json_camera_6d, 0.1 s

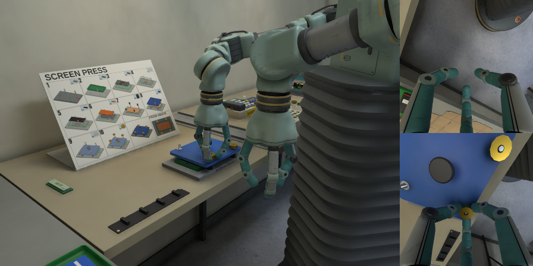R 30 60 929, 0 94 34, 69 25 -68, 21, tips 0 -19 146, 16 10 146, -16 10 146. L 129 97 641, 0 94 33, 90 -15 42, 36, tips 0 26 146, 23 -13 147, -23 -13 147. Base. Camera 1229, 0 -94 -34
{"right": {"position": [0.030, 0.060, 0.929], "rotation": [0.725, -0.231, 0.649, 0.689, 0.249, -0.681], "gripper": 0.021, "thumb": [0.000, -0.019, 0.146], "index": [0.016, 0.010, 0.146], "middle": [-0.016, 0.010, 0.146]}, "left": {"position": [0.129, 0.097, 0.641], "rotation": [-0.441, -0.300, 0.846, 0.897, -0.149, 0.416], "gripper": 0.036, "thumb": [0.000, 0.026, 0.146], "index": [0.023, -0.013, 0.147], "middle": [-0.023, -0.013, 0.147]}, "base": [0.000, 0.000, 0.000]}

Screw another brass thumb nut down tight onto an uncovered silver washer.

{"right": {"position": [0.030, 0.059, 0.929], "rotation": [0.998, -0.022, 0.067, 0.071, 0.340, -0.938], "gripper": 0.006, "thumb": [0.000, -0.012, 0.143], "index": [0.007, 0.006, 0.142], "middle": [-0.009, 0.002, 0.142]}, "left": {"position": [0.129, 0.097, 0.641], "rotation": [-0.441, -0.300, 0.846, 0.897, -0.148, 0.416], "gripper": 0.037, "thumb": [0.000, 0.027, 0.146], "index": [0.023, -0.014, 0.147], "middle": [-0.023, -0.013, 0.146]}, "base": [0.000, 0.000, 0.000]}
